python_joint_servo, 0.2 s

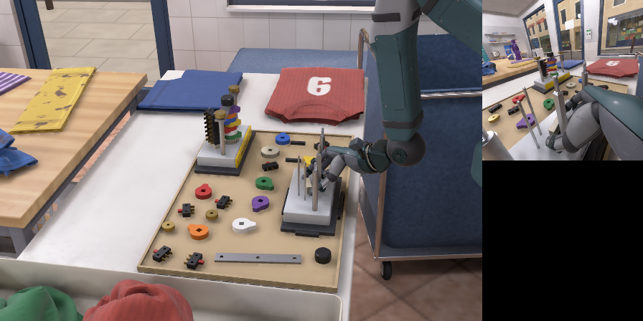R joints 63 50 141 -69 62, 294 -385 64, 71 -23 -67, -31 -95 0, 30, tips 15 16 124, 15 78 125, 7 43 74. Torso joints 695. Base. Camera 932 547 805, -38 -77 -52, -88 48 -5
arm.servo_j([1.107, 0.875, 2.459, -1.200, 1.074])
arm.gripper.move(0.030)
arm.move_thumb(0.015, 0.016, 0.124)
arm.move_index(0.015, 0.078, 0.125)
arm.move_middle(0.007, 0.043, 0.074)
torso.move(0.695)
base.move(0.000, 0.000, 0.000)

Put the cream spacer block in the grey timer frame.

arm.gripper.move(0.023)
arm.move_thumb(0.015, 0.020, 0.124)
arm.move_index(0.015, 0.073, 0.125)
